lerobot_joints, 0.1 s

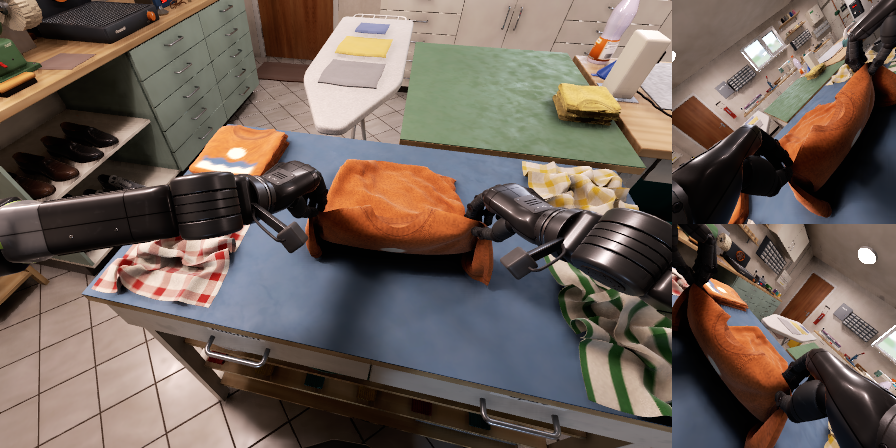R joints 52 60 -55 126 37 -52 44, 481 -169 987, 34 16 -93, 84 39 37, 0, tips 16 44 122, 21 58 125, 4 57 124, -13 54 122, -28 55 109. L joints 74 55 -79 129 31 -56 61, 472 110 1001, 34 -16 -93, -83 40 -38, 0, tips 15 -45 123, 21 -56 126, 4 -52 124, -12 -49 122, -28 -51 110. Torso joints 306. Base. Head 9 46. Camera 87 12 1396, 67 10 -74, 15 -99 -1
{"right_j1.pos": 52.1, "right_j2.pos": 60.3, "right_j3.pos": -55.2, "right_j4.pos": 126.4, "right_j5.pos": 37.2, "right_j6.pos": -52.5, "right_j7.pos": 43.8, "right_grip.pos": 0, "right_thumb_x.pos": 15.9, "right_thumb_y.pos": 43.6, "right_thumb_z.pos": 122.2, "right_index_x.pos": 20.9, "right_index_y.pos": 57.8, "right_index_z.pos": 124.7, "right_middle_x.pos": 3.9, "right_middle_y.pos": 57.4, "right_middle_z.pos": 124.1, "right_ring_x.pos": -12.6, "right_ring_y.pos": 53.6, "right_ring_z.pos": 121.6, "right_little_x.pos": -27.8, "right_little_y.pos": 55.2, "right_little_z.pos": 109.0, "left_j1.pos": 74.4, "left_j2.pos": 54.9, "left_j3.pos": -79.4, "left_j4.pos": 128.9, "left_j5.pos": 30.6, "left_j6.pos": -56.4, "left_j7.pos": 61.5, "left_grip.pos": 0, "left_thumb_x.pos": 15.0, "left_thumb_y.pos": -44.9, "left_thumb_z.pos": 122.6, "left_index_x.pos": 21.0, "left_index_y.pos": -56.4, "left_index_z.pos": 125.7, "left_middle_x.pos": 4.0, "left_middle_y.pos": -52.2, "left_middle_z.pos": 124.2, "left_ring_x.pos": -12.1, "left_ring_y.pos": -49.2, "left_ring_z.pos": 121.6, "left_little_x.pos": -27.7, "left_little_y.pos": -51.1, "left_little_z.pos": 109.6, "t1.pos": 306.3, "forward.pos": 0.0, "left.pos": 0.0, "turn_left.pos": 0.0, "pan.pos": 8.6, "tilt.pos": 45.7}

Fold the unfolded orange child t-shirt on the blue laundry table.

{"right_j1.pos": 50.5, "right_j2.pos": 61.9, "right_j3.pos": -56.0, "right_j4.pos": 128.2, "right_j5.pos": 37.9, "right_j6.pos": -51.9, "right_j7.pos": 43.2, "right_grip.pos": 0, "right_thumb_x.pos": 16.7, "right_thumb_y.pos": 50.0, "right_thumb_z.pos": 119.0, "right_index_x.pos": 20.5, "right_index_y.pos": 51.6, "right_index_z.pos": 122.6, "right_middle_x.pos": 4.0, "right_middle_y.pos": 55.7, "right_middle_z.pos": 123.4, "right_ring_x.pos": -12.6, "right_ring_y.pos": 53.6, "right_ring_z.pos": 121.7, "right_little_x.pos": -27.8, "right_little_y.pos": 55.1, "right_little_z.pos": 109.0, "left_j1.pos": 73.2, "left_j2.pos": 55.8, "left_j3.pos": -80.5, "left_j4.pos": 130.7, "left_j5.pos": 31.2, "left_j6.pos": -56.6, "left_j7.pos": 60.5, "left_grip.pos": 0, "left_thumb_x.pos": 16.4, "left_thumb_y.pos": -53.3, "left_thumb_z.pos": 119.4, "left_index_x.pos": 20.3, "left_index_y.pos": -47.6, "left_index_z.pos": 122.5, "left_middle_x.pos": 4.2, "left_middle_y.pos": -51.8, "left_middle_z.pos": 124.0, "left_ring_x.pos": -12.1, "left_ring_y.pos": -49.2, "left_ring_z.pos": 121.6, "left_little_x.pos": -27.7, "left_little_y.pos": -51.0, "left_little_z.pos": 109.6, "t1.pos": 306.3, "forward.pos": 0.0, "left.pos": 0.0, "turn_left.pos": 0.0, "pan.pos": 8.5, "tilt.pos": 45.7}
